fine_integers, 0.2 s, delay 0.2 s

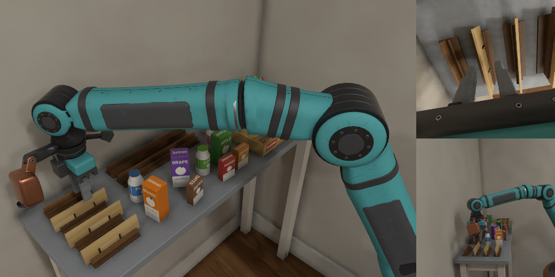R 598 652 81, 0 0 -100, -95 -31 0, 30. Camera -95 701 685, 71 -40 -58, -49 -87 0
59804,65232,8101,-25381,18507,-48,2985

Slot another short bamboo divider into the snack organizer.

59920,65021,6745,-25376,18507,-46,2985
